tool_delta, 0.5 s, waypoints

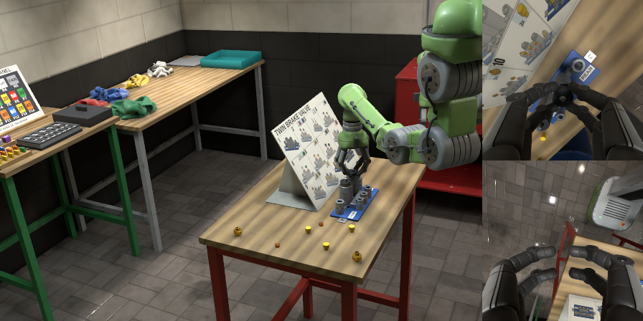R 617 755 1829, 0 100 0, -23 0 -97, 16, tips 19 -16 131, 18 16 131, -18 16 131, -18 -17 131. L 299 783 1581, 0 100 0, 100 0 8, 15, tips 19 15 145, 18 -15 145, -18 -14 145, -18 14 145. Base. Camera 882, -4 41 91, 100 9 0

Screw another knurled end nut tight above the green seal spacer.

R500499500500500500500t500500500i500500500m500501500r500500500 L500500500500500371504t500501500i500499500m500498500r500502499 B500500500
